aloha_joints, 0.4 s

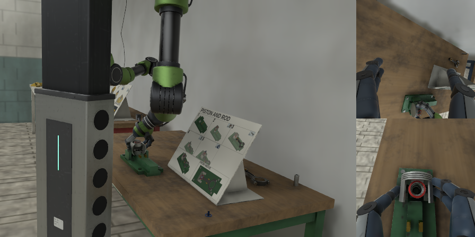R joints -35 -20 102 49 -78 34, 288 64 74, 32 53 -79, 91 -41 10, 60, tips 0 -38 145, 12 39 147, -12 40 147. L joints 4 24 80 69 -104 82, 619 89 263, 14 -48 -87, -32 -85 42, 126, tips 0 75 145, 12 -74 147, -12 -74 147. Torso joints 786. Base. Camera -819 -838 451, 83 52 -17, 54 -84 6
[0.066, 0.421, 1.397, 1.204, -1.822, 1.434, 1.00, 0.000, 0.075, 0.145, 0.012, -0.074, 0.147, -0.012, -0.074, 0.147, -0.610, -0.347, 1.775, 0.855, -1.367, 0.601, 0.48, 0.000, -0.038, 0.145, 0.012, 0.039, 0.147, -0.012, 0.040, 0.147, 0.786, 0.000, 0.000, 0.000]

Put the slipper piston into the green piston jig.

[0.066, 0.421, 1.396, 1.204, -1.822, 1.434, 1.00, 0.000, 0.075, 0.145, 0.012, -0.074, 0.147, -0.012, -0.074, 0.147, -0.609, -0.346, 1.764, 0.858, -1.360, 0.589, 0.37, 0.000, -0.034, 0.144, 0.012, 0.036, 0.146, -0.012, 0.036, 0.146, 0.786, 0.000, 0.000, 0.000]
